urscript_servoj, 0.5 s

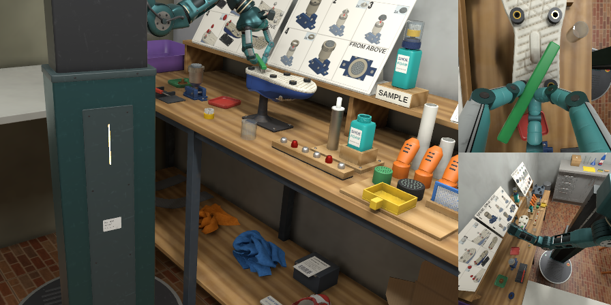R joints 81 37 80 -36 -81 -162, 53 -539 183, -34 1 -94, 36 93 -12, 8, tips 0 -23 155, 6 4 148, -5 3 149. Torso joints 741. Base. Camera -1240 322 504, 79 -48 -38, -50 -87 6
servoj([1.4107, 0.6438, 1.3986, -0.6254, -1.4137, -2.8188])
rq_move(241)
set_thumb([0.000, -0.023, 0.155])
set_index([0.006, 0.004, 0.148])
set_middle([-0.005, 0.003, 0.149])
set_torso([0.741])
set_base([0.000, 0.000, 0.0000])

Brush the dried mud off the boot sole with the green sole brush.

servoj([1.4532, 0.7521, 1.1916, -0.6059, -1.3107, -2.7896])
rq_move(255)
set_thumb([0.000, 0.003, 0.142])
set_index([-0.011, -0.006, 0.135])
set_middle([0.011, -0.007, 0.136])
